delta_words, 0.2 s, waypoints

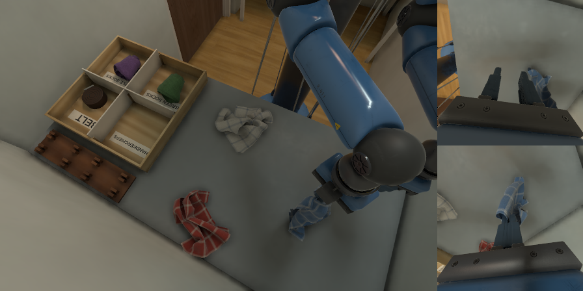R 214 502 81, 3 100 -5, 53 -6 -85, 2. L 376 546 125, 0 100 0, -47 0 -88, 36. Base. Camera 731, -4 93 37, 100 4 0

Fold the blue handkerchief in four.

R left 8 down 14 away 15 tipaway 1 close 2 B500500500
